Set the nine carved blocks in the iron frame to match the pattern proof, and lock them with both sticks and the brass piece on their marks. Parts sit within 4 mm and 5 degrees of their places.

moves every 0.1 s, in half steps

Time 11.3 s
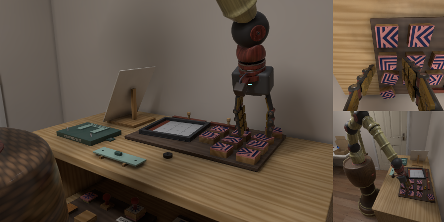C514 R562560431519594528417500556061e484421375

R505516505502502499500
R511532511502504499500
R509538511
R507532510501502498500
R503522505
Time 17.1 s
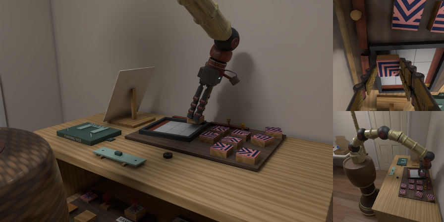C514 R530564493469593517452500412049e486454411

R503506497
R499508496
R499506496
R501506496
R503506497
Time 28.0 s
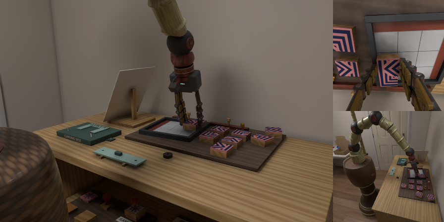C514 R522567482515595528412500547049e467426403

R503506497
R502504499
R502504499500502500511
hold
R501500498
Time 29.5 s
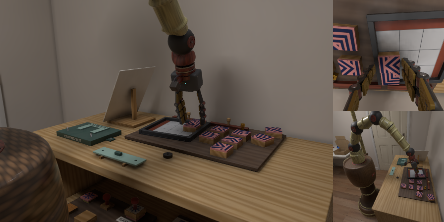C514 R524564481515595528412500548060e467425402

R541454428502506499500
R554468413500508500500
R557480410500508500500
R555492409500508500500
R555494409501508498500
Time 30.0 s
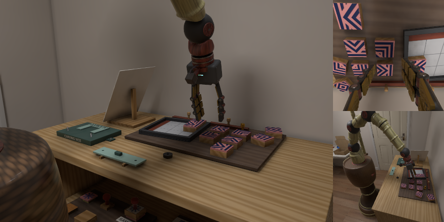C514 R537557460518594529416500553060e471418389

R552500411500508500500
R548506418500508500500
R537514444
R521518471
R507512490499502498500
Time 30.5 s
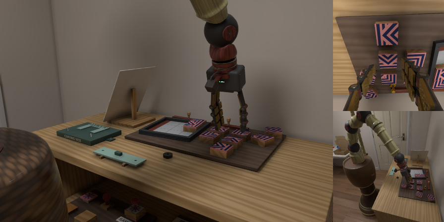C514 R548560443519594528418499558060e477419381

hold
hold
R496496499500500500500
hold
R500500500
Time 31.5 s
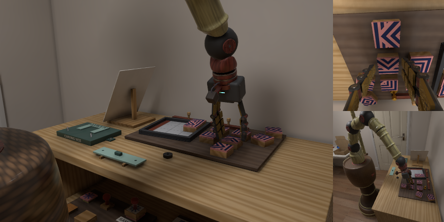C514 R549568445520594528419500558060e480424384

R502510499500500500484
R501502498
R498500499
hold
hold
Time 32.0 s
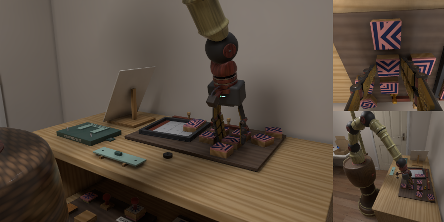C514 R549570446519594527419500558054e481426385

hold
hold
hold
R501496498500500500494
hold
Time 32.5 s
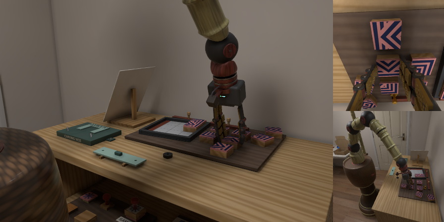C514 R549570446519594527419500558049e481426385

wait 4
R496496499
hold
hold
hold
R499474498
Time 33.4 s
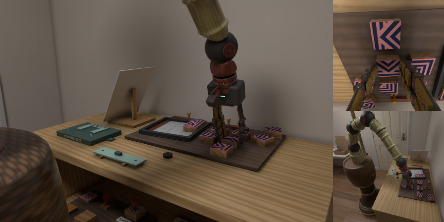C514 R549570446519594527419500558049e481426385

R495452503
R479440529502498499500
R459450557500496500500
R447464577500494500500
R445478584500494500500
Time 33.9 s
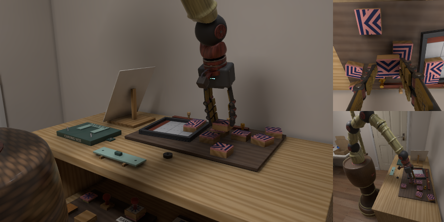C514 R544559454520594528418500557049e473419388

R443486584500494500500
R443488584502494501500
R443490584502494501500
R444496582502494501500
R443500584502494501500
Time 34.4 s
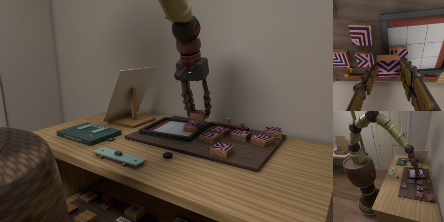C514 R527557480518594528414501552049e466421399

R444502582502494501500
R447506579502494501500
R451512571
R466516547502496501500
R481518522
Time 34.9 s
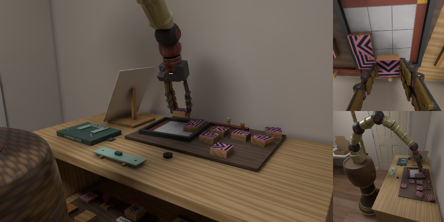C514 R514560500517594529412501548049e461427410

R495510505
hold
hold
hold
hold
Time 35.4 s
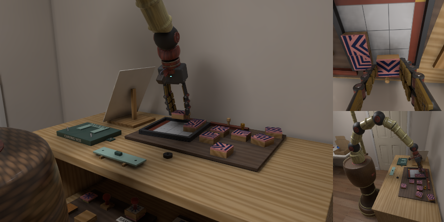C514 R513562501517594530412500548049e461428411

R501500498
R503504497
R503506497
R501504496
R501504496
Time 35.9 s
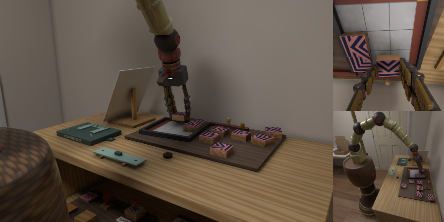C514 R514564501516594530412500548049e461430412

R499506498
R499506498
R501506498
R501506498
R501506498
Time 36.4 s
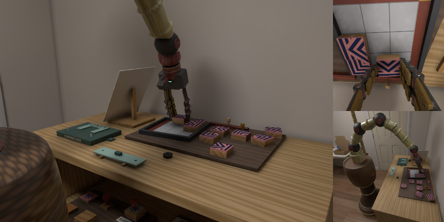C514 R514567501516594530412500548049e462431413

R501504498
R501504498
R501504498
R501504498
R501502498500500500510
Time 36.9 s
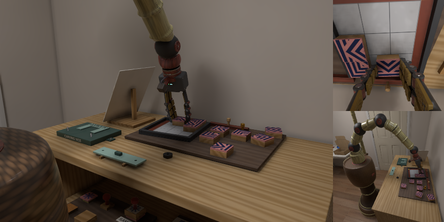C514 R514569501517594530412500548049e462433413

R501498498500500500505
hold
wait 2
R501498498
hold
hold
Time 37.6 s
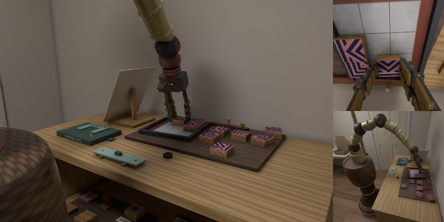C514 R514569501516594530412500548050e463433414

hold
hold
R497494497497502495500
R493492496492506485500
R490490499486510475500
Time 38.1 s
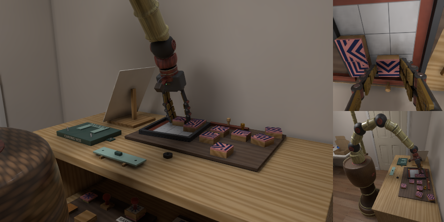C514 R513569501524594525414508550054e460433415

R489490501485512473500
R494490500487510473500
R503492497492506483500
R508494492
R513494491
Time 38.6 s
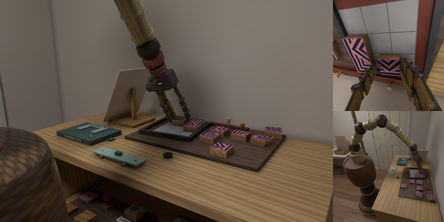C514 R514568501539591516420525554054e454435418

R511496491
R508496492
R508496492
R508496492
R508496492
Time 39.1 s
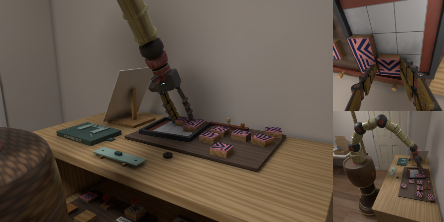C514 R516568500539591516420525554054e455435417

R508496492
R508496494
R501496498
R494496500
hold
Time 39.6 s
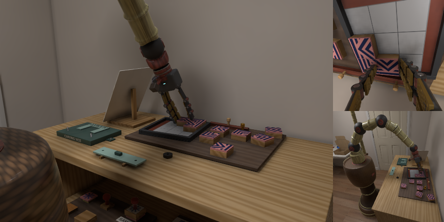C514 R517568499539591516420525554054e455435417

hold
hold
hold
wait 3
R501470496500500500507
R505446495
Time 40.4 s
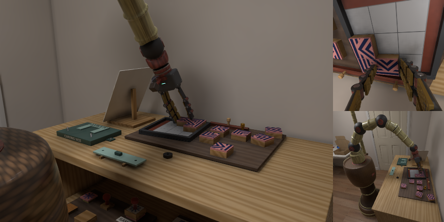C514 R517566499539591516420525554054e455434417

R533434480503496503500
R563444460505492505500
R588458452504490507500
R597474450504490507500
R598486449504490507500
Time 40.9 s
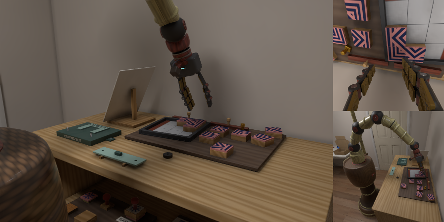C514 R534554491533592521415519549061e464426407

R596488448506488508500
R596492446504488507500
R599494445504488507500
R598498447504488507500
R598500449504488507500
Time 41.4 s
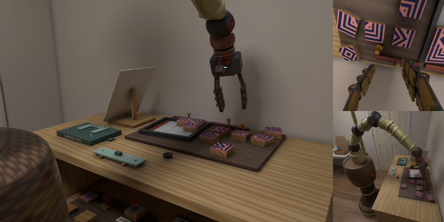C514 R560553477523593529409510540061e481429398

R596506448504490507500
R596510448504490507500
R591514449504488507500
R584520453502490507500
R556524470503494505500
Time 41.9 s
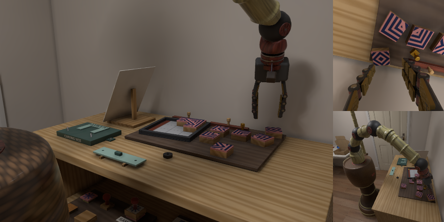C514 R586557464512594533405501530061e499443390

R527526487501496502500
R507514498
hold
hold
hold
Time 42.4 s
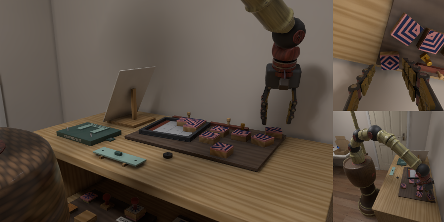C514 R590561463510593534404500529061e503448390

hold
hold
R496496501
R495496503
hold
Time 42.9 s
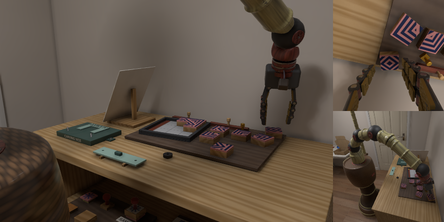C514 R589561463510593534404500529061e502448390

hold
hold
R497512503500498500500
R497528512
R498536514
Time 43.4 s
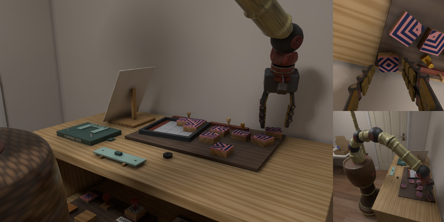C514 R589565465509594534404499528061e503451391

R501528511
R500518506
R499508502
R498502499
hold
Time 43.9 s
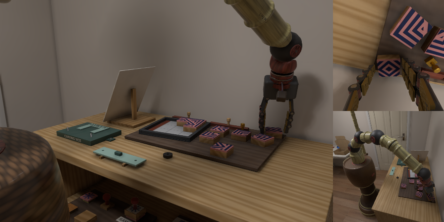C514 R590570466509594534404500528061e504455393

hold
R498496499501500498483
R496496501
hold
hold
hold
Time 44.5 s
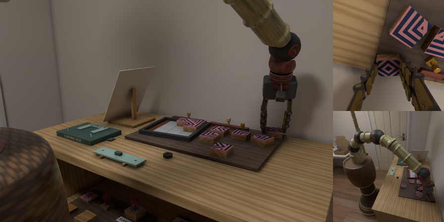C514 R590570467510593534404500528049e504455393

hold
hold
R496496499500500500494
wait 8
R497496497
hold
hold
hold
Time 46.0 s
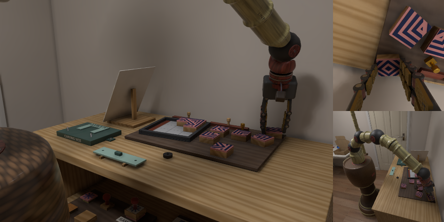C514 R590570466510593534404500528049e504455393

R498474499
R494450500
R469434506500502500500
R440438514500504500500
R417452522500506500500
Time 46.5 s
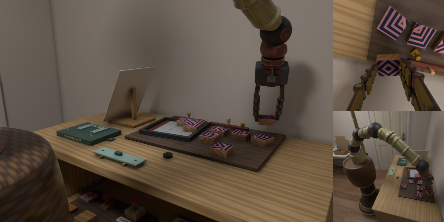C514 R582558468511593535405501530049e499444392

R407468528499506502500
R403482529499506502500
R403486529499506502500
R401490526499508502500
R399492526500508500500
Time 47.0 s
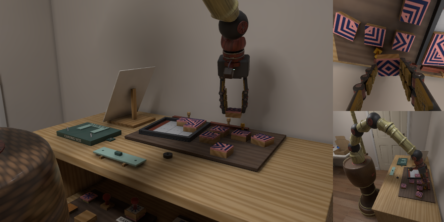C514 R555554476513593533407500537049e484430395

R401494526500506500500
R401498526499506502500
R404500525499506502500
R402504524501506502500
R402504524501508502500
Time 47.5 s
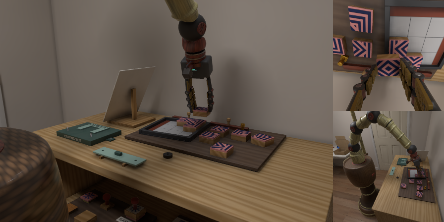C514 R529555484515593532410500543049e469422399

R404506525500508500500
R408512524500506500500
R417520520501504502500
R444524513501504502500
R474522505
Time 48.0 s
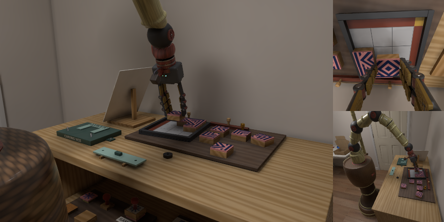C514 R508561490517593531412500548049e459421405

R492512500
R499500498
hold
hold
hold
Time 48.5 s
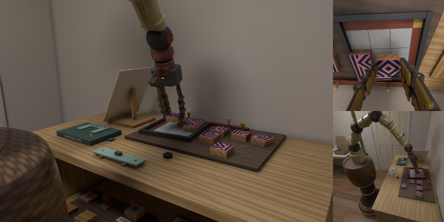C514 R508562490517593532412500547049e458422405

hold
R503496497
hold
R503496497
R501496496
hold
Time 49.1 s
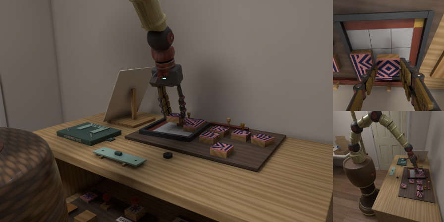C514 R508562490517593532412500547049e459422405

hold
R499498498
R497502497500502500500
R497506497
R499508498
R501506498
